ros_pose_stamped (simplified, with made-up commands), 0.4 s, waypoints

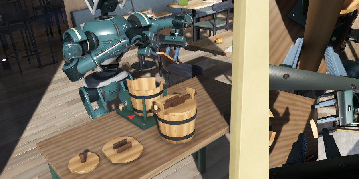R 397 52 329, -29 77 -57, -19 54 82, 30. L 350 187 238, 19 -53 -83, -94 -35 0, 41. Base. Camera 1504 -810 756, -77 49 -41, 58 81 -11
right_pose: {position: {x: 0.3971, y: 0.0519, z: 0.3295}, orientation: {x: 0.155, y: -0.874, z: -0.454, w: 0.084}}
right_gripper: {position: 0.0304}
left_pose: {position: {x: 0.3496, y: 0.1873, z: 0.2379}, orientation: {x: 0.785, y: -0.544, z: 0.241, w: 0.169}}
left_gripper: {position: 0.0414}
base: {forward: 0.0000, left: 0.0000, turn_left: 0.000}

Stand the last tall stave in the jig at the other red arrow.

right_pose: {position: {x: 0.3969, y: 0.0533, z: 0.3293}, orientation: {x: 0.155, y: -0.873, z: -0.455, w: 0.082}}
left_pose: {position: {x: 0.3496, y: 0.1852, z: 0.2384}, orientation: {x: 0.782, y: -0.545, z: 0.246, w: 0.172}}
left_gripper: {position: 0.0317}
base: {forward: -0.0001, left: 0.0001, turn_left: 0.000}
